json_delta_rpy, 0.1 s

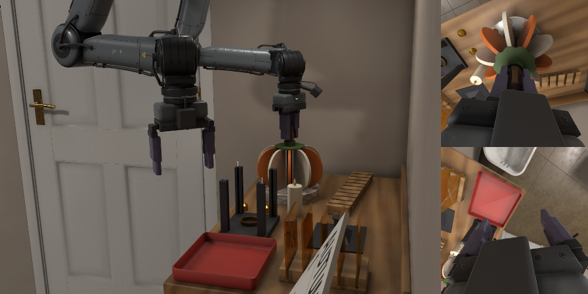R 160 -350 1050, 0 0 -100, -78 -62 0, 94. L 258 230 992, 0 0 -100, 50 87 0, 27. Base. Camera 542 -1247 1310, -31 92 -23, 95 31 -3

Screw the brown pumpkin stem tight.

{"left": {"rotation": {"roll": 0.0, "pitch": 0.0, "yaw": -0.2}, "grip": 0.45}}
